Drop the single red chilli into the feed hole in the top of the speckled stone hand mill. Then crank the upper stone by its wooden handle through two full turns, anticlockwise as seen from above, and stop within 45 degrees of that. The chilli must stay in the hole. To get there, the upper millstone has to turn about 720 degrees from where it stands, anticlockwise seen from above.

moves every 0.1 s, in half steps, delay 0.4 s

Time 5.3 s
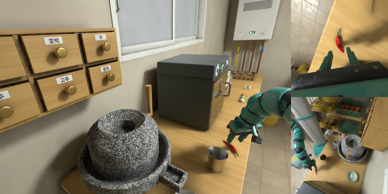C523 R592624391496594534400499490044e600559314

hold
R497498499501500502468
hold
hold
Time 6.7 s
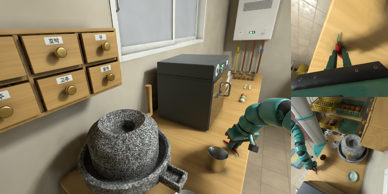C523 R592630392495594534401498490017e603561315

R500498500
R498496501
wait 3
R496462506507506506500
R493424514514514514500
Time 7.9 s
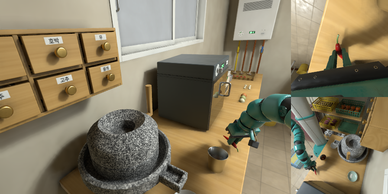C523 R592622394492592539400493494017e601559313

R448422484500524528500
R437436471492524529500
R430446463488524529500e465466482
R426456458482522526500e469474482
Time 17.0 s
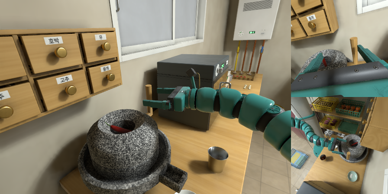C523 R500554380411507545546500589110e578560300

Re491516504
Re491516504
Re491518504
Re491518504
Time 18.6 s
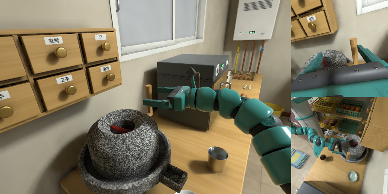C523 R500553380411507546546500589110e571573303

Re496520512
R499498498e495518510
Re497516510
Re497514510
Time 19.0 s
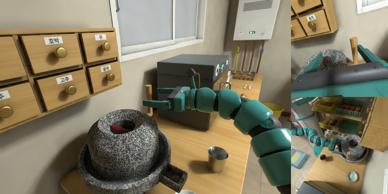C523 R500554380411507545545500589110e570576304

Re497514510
Re498512507
R501500497e498512507
Re500512504
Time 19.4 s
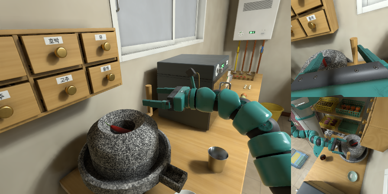C523 R500554380411507545546500589110e569579306

Re500510504
Re500508504
R499500498e501504504
Re501502504
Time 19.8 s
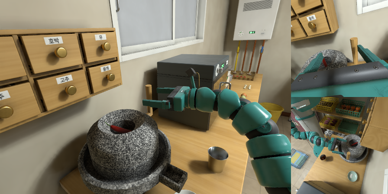C523 R500554380411507545546500589110e569582307

hold
hold
hold
R487498501e496508517
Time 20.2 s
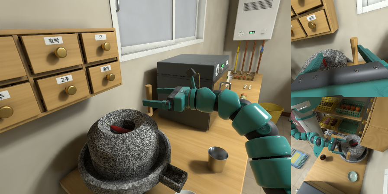C523 R500554380411507545546500589110e569582308

R474498504500498500500e495516532
R471498507e497512536
R475498508500498500500e499506530
R476500510500498500500e500510532
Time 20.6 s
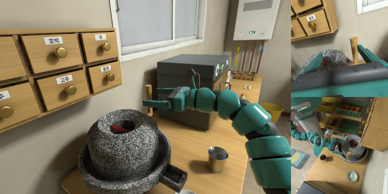C523 R499554380411507545545500589110e569582308

R472498515500496500500
R449498524500492500500
R432498529502490499500
R422500525502488499500
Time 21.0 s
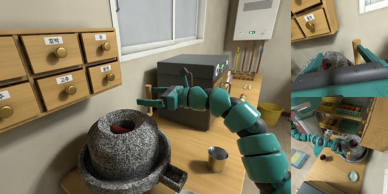C523 R494554383411507545545500589110e568585316

R420498514500486500500
R418498504500484500500e499452569
R419498496500484500500
R417498485497486503500
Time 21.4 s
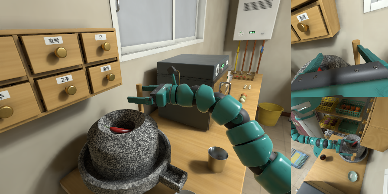C523 R481553389408507539539499592110e571580330

R421500480496486506500
R423498473493486509500
R422496466490488513500
R427496458491488514500
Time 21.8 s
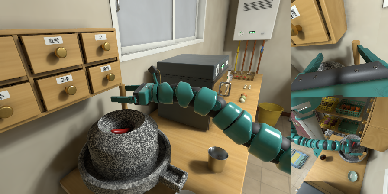C523 R464553390404506529529500596110e569569343

R430498448491486514500
R435498438490484513500
R441498431491484510500
R457498440495486504500
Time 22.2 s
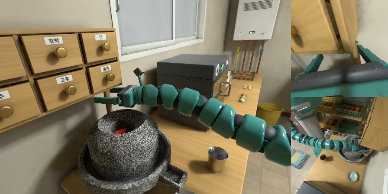C523 R450552385402499520520508598110e558567342

R473502455
R500504478506502498500
R519506495509514496500
R520502503515522494500
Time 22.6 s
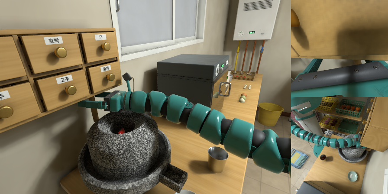C523 R440551375401493512511515598110e550567337

R509496501519526495500
R486498482521524494500
R476504473520520492500
R482508492519522488500
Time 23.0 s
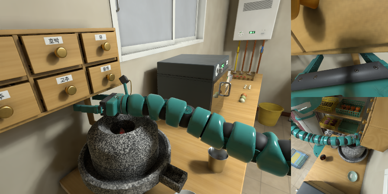C523 R441553374402495520520509598110e552568335

R491504516517526489500
R484500519512520493500
R470500505507510495500
R469502486
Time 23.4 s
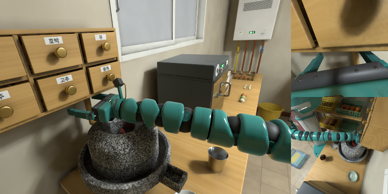C523 R438553371406495533533495594110e551560331

R479498469499498498500
R501498502500500500500
R499498498
R499498498
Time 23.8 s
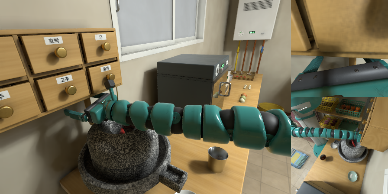C523 R434554374410497543543486589110e544553326

hold
hold
R500498494500498500500
R498498490499496498500
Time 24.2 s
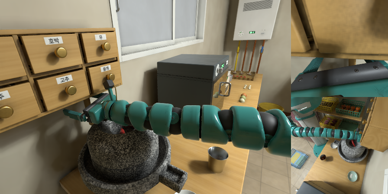C523 R434553374410497543543486589110e544553326

R494498485
R491498478499496498500
R488498470500494500500
R487498462498490501500
R487498456496486501500
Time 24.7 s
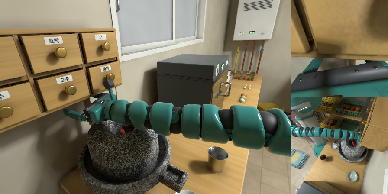C523 R434553374410497542542487590110e544552326

R488498447492480501500
R489498440490476502500
R491498433488474503500
R494500425490474502500
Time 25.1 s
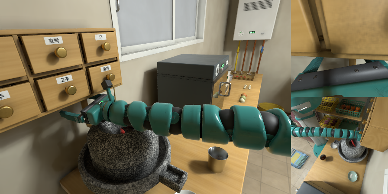C523 R432553369408498538538489592110e544553325

R498502419489474500500
R502500418493474498500
R505502421495476498500
R510504423497478499500
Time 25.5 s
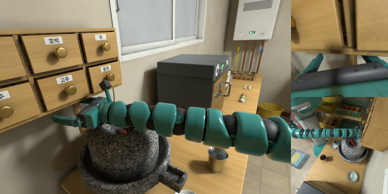C523 R431553357403499523523496597110e547557325

R511506429499482498500
R506504450499488498500
hold
hold
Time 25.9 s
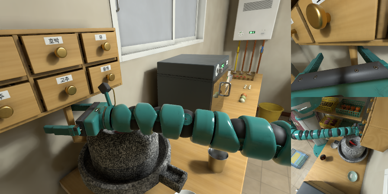C523 R433553343400500509509500600110e551559324

hold
R479500513501500502500
R463500536501504502460
R460504552500508504460
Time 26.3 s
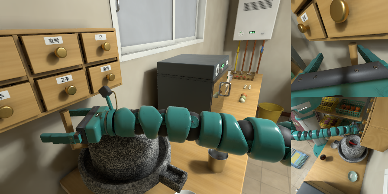C523 R434553338400501506506500600110e553559323

R469500551500508504460
R477502539500508504500e463512499
R488498520501506502460e481500497
R498498507500504500470e495498498
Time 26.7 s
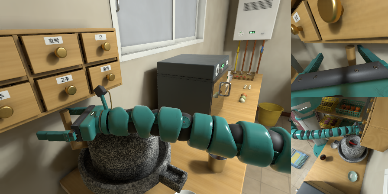C523 R429553343400500507507500600110e548561323

Re499498503
R502500499500500500483
hold
hold
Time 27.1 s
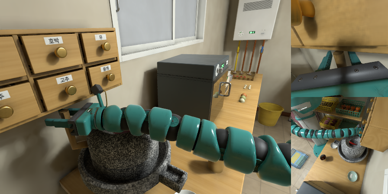C523 R425554350401498511511500599040e541564323

hold
R501498497500500500497
hold
hold
hold
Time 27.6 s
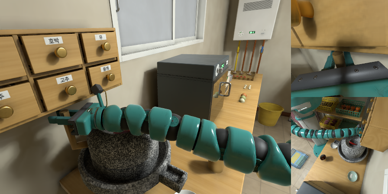C523 R425554350401498511511500599026e541564323

hold
R503498497
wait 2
R511498474501494502500
R523498448501484504500
R542498421500476506500
R558498406501472508500
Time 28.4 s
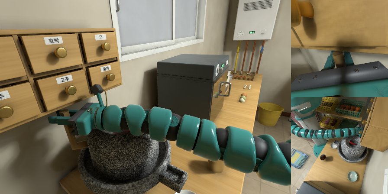C523 R425554350401498511511500599026e541564323

R574498409500470506500
R582498414501468502500
R590498428500470500500
R594498439500472500500e550540474
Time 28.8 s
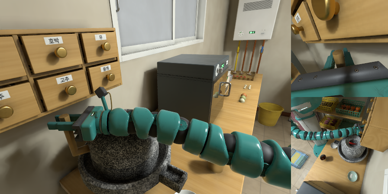C523 R431554339400495500500500600026e545568323

R596496456501476497500e541536467
R593496468501480497500e527532466
R585494481501488497500e510530460
R576496496501496497500e507524457
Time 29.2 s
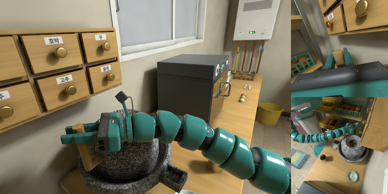C523 R451553323403494477477500597026e561580318

R570496503501502497500e502516463
R574496514503508497500
R581498526500512496507
R589498540500514496506
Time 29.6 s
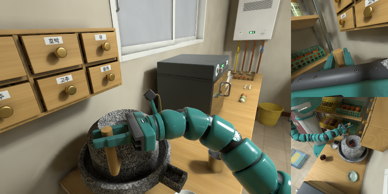C523 R469554320405497469469500595026e565586309

R590496555501518497500
R590496570500522500500
R584494583501526502500
R576494595501526502500
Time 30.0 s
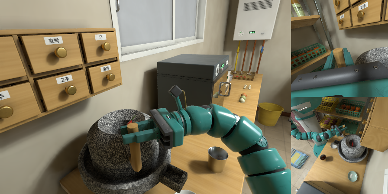C523 R483554324403499474474500597026e566587303

R565494605500528500500
R553494612500528500500
R540496611501524502500
R526498615501526502500
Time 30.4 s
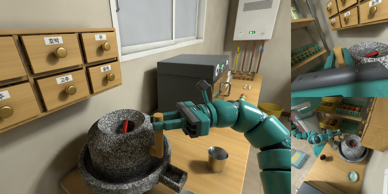C523 R502554339401500489489500599026e573588304

R509498615500524500500
R494498614500522500500
R481498609500518500500
R471500602502516499500e524522604
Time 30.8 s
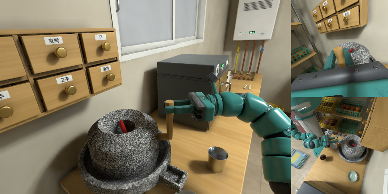C523 R510554361400500505505500600026e579588315

R460500595501516497500
R441498596502516499500
R430498590500516500500
R429500567501514497500e484458547
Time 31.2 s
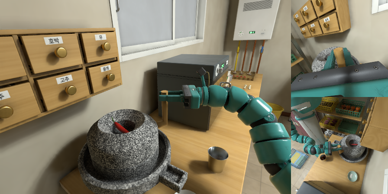C523 R506554382401500515515500599026e585588331

R418502554500512494500e463452547
R406502546500508494500e449446539
R395502533500508494500e430440523
R399500521500506494500e425436510
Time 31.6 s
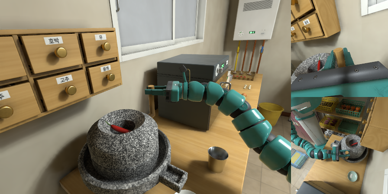C523 R493553397403500523523500597026e586584344

R415498508e436438502
R438498501501502497500e455444494
R461496498e467464492
R478496498500502500540
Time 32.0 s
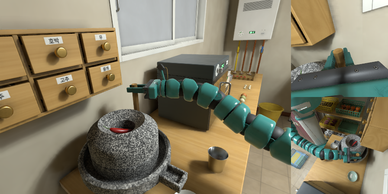C523 R474554406404504528528500596026e576572353

R490496497500502500540
R495496498500502500540
R495496498500502500540
R499494496502502499540
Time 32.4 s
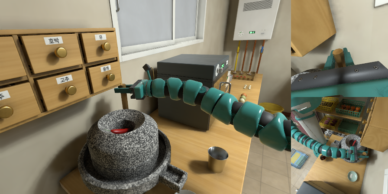C523 R462554407404506528528500596026e565561352

R501494497502500499540
R504496499500500500540
R502496499500500500540
R501498497500500500538
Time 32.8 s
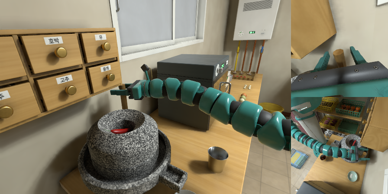C523 R461554407404507529529500596066e564560352

hold
R500498496
hold
hold
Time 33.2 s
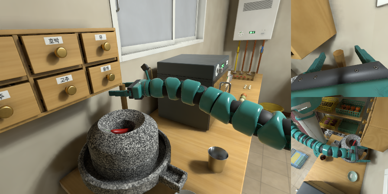C523 R461554407405507529529500596106e564560352

hold
hold
hold
R523498489
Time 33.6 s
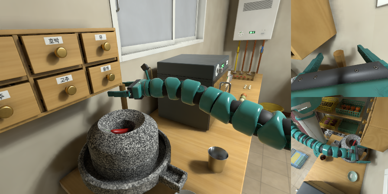C523 R461554407405507529529500596110e564560352

R546498480
R557494471
R543498451500500500500e531552470
R524496435
R502500428500502500500
R487500439
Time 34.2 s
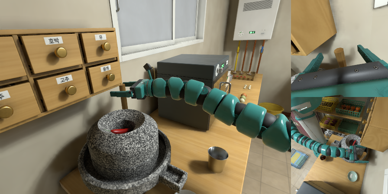C523 R467554405405507530530500596110e571565351

R480500467
R481502490
R483502500498498501500
R477500496498496501500
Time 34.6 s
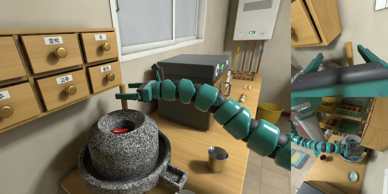C523 R471553394405507531531499595110e571573343

R467500492500492500500
R456500487499490503500
R445498481496490506500
R436496474493490509500
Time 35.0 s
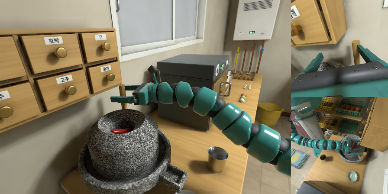C523 R468553390405507531531500595110e569571341

R434496468492488512500
R436494463490486513500
R439496455490486513500
R443496447492486512500
